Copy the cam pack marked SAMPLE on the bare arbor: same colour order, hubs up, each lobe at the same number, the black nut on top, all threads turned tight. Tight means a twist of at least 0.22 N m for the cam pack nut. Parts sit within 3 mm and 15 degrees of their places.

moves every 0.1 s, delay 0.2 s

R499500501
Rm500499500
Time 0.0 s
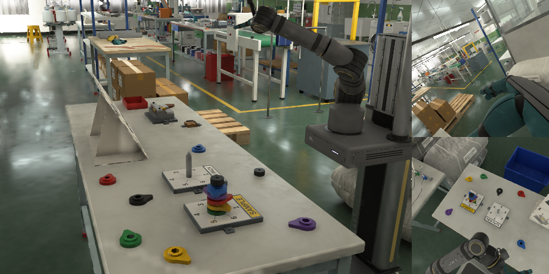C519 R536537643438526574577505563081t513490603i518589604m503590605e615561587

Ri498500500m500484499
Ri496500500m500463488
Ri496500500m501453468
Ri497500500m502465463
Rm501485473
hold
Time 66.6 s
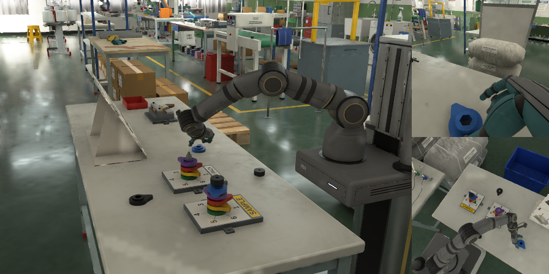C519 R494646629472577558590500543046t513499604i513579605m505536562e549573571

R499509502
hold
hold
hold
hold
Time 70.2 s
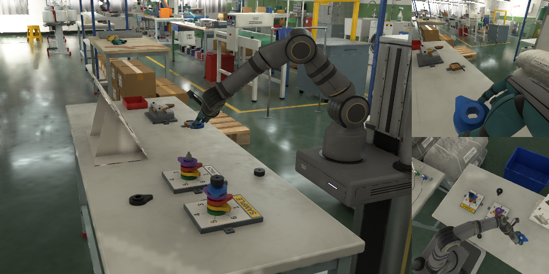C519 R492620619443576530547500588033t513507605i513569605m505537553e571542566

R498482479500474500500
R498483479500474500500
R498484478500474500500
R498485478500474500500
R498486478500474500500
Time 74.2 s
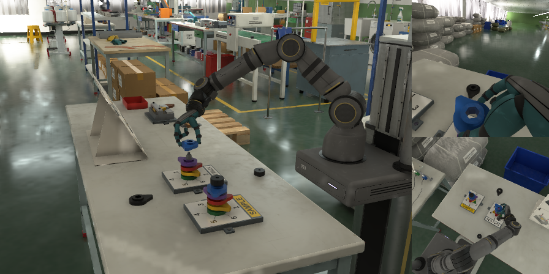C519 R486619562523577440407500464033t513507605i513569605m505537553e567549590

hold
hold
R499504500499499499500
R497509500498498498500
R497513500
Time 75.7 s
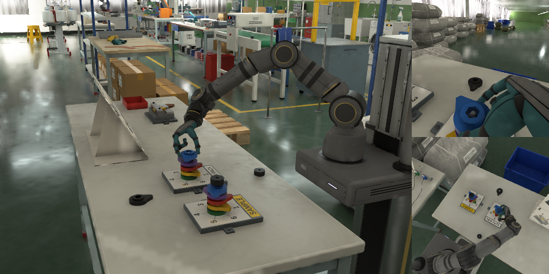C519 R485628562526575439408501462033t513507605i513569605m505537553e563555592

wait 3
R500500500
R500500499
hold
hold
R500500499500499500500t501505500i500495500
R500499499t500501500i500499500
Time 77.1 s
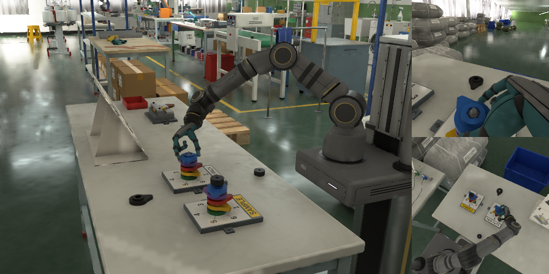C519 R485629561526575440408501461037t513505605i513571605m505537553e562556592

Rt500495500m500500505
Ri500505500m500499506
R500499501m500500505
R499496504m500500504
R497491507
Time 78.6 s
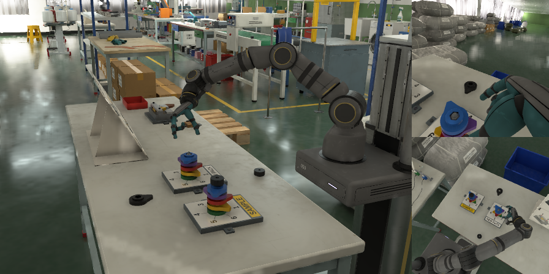C519 R487614574532582453417500445046t513499605i512579605m505536562e564555593

R544500500510478508500
R546503498510478509500
R548504497509478510500
R549506496508478510500
R550508496507478510500
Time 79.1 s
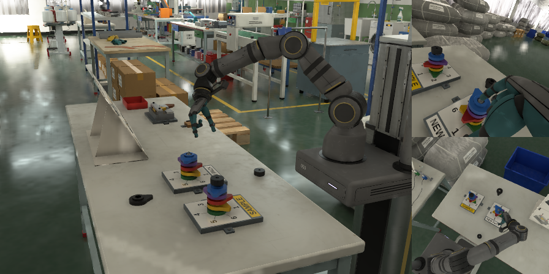C519 R502615575532591472434500425046t513499605i512579605m505536562e573545591

R550509496507478510500
R550511495507478511500
R550511495506478511500
R550513495505478512500
R549515495504478512500
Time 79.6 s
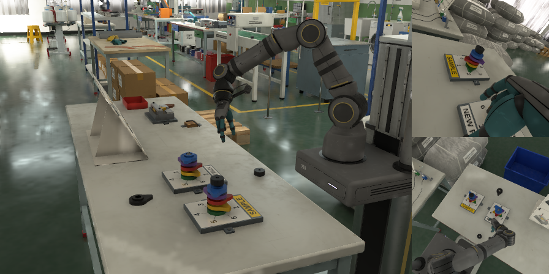C519 R521618574523597490458500409046t513499605i512579605m505536562e584536586

R547517495503478512500
R543519495503479512500
R537520496502480511500
R530520497501482510500
R520518498501486508500
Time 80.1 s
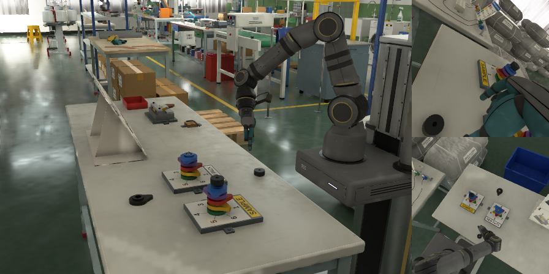C519 R540626572507600499489500401046t513499605i512579605m505536562e595531580

R512516499500490506500
R505510500500494503500
R502506500
hold
hold
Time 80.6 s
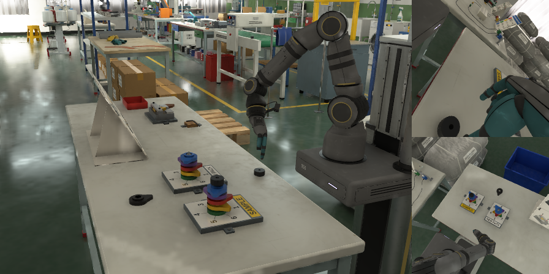C519 R544631572500600500500500400046t513499605i512579605m505536562e595531580

hold
R499510501t500502500i500496500
R498521502t500504500i500495500
R498532503500499500500t500504500i500495500
R498538503t500504500i500495500
R499536502t500503500
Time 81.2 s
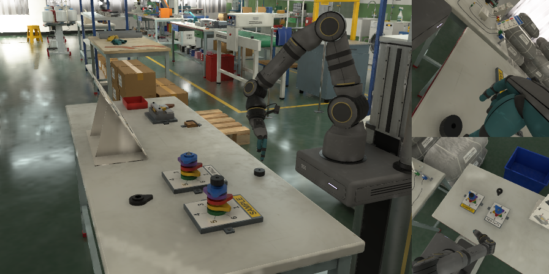C519 R544636572500600500501500400040t513503605i513575605m505536562e592532583

R499531501t500503500
R500522500t500501500
R500514500t500503500i500495500m500500499
Rt500501500i500499500m500501500
Rt500501500i500498500m500501500
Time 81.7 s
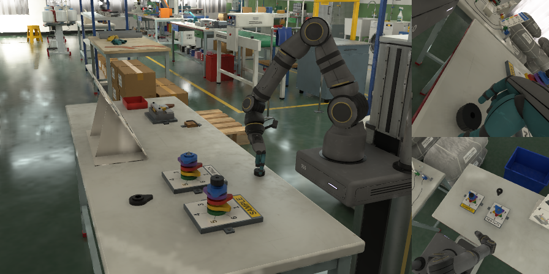C519 R544648573500600500502500400034t513506605i513570605m505536562e584537589

Ri500502500m500500501
R499500500
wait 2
Rt500504500i500495500
hold
Rt500504500i500495500
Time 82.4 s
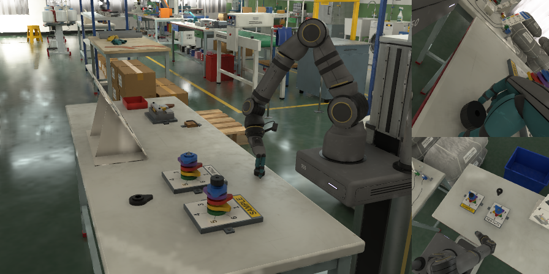C519 R544648573500600500501500400033t513508605i513569605m505537563e584537589

Rt500504500i500495500
Rt500504500i500495500
Rt500504500i500495500
Rt500504500i500495500
Rt500505500i500495500
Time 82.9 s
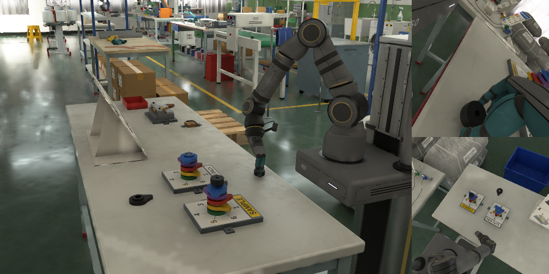C519 R544648573500600500501500400021t513515605i513561605m505537563e584537589

Rt500505500i500495500
Rt500503499i500497499m500500499
Rt500507498i501493498m500500498
Rt500508498i501491498m500500497
Rt500509498
Rm500500497
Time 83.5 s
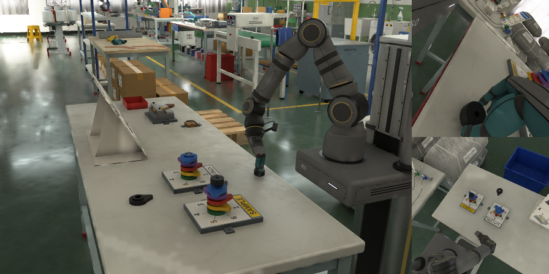C519 R544648573500600500501500400018t513517604i513558605m505537561e584537589

R500497500t501508499
R500492500m500500497
R500484500
R499475499
R491465498500499500500m500500497
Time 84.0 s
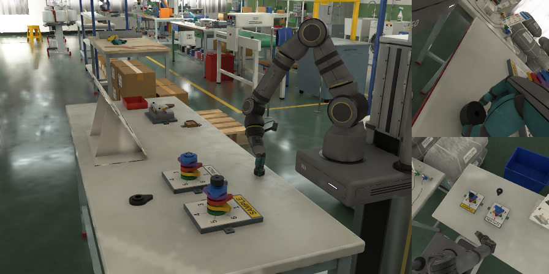C519 R544647573500600500502500400018t513517604i512558605m505537557e585536588

R478457495500497500500
R463453492500495500500
R451455489500494500500m500501498
R444460487500494500500
R440465486500494500500
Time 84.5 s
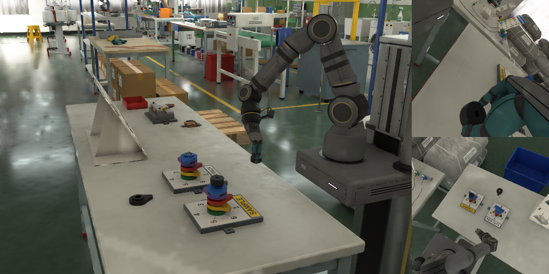C519 R535631571500600500506500400018t513517604i512558605m505537554e589534583

R437469486500494500500
R436472486500494500500
R434475486500494500500
R433479486500494501500
R435484486500494501500
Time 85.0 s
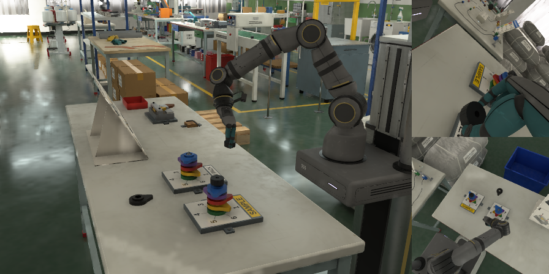C519 R511618566500600500514500401019t513517604i512558605m505538553e575541585

R439491487500494501500
R451500489500494501500
R465509492
R479512495500497501500
R490509498
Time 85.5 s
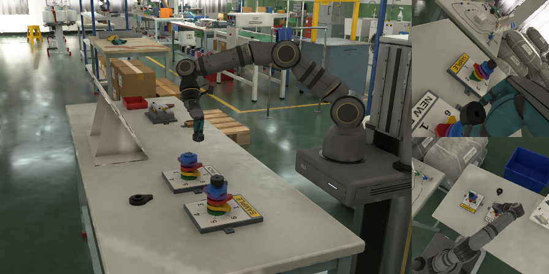C519 R488615561500600501523501403019t513517604i512558605m505538553e557559583

hold
hold
hold
R499504500
R499508500499500500500
R499511500
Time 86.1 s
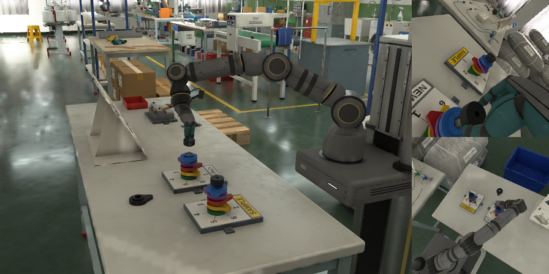C519 R486617560500600501524501403019t513517604i512558605m505538553e554563582

R499512500
R500511500
R500510500
R500508501
R500506501
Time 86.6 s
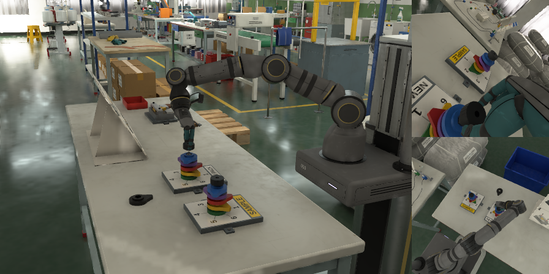C519 R486622560500600500524500403019t513517604i512558605m505538553e554565583

hold
R500501500
hold
hold
R500500500500511500500t500513497i502486496
R500500500500523500500t501519496i503481494
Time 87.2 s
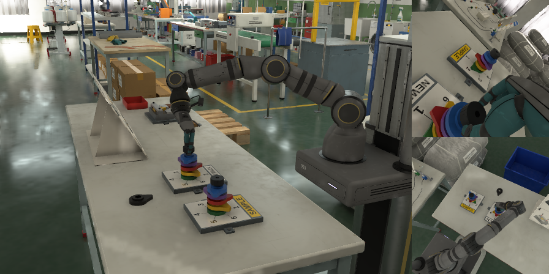C519 R486623560500600500524500403018t513517604i512558605m505538553e554565583

R499500500500542500500
R499500501500556500500t502520495i503481494
R499500501500566500500
R500500501499570500500
R500500502500571500500
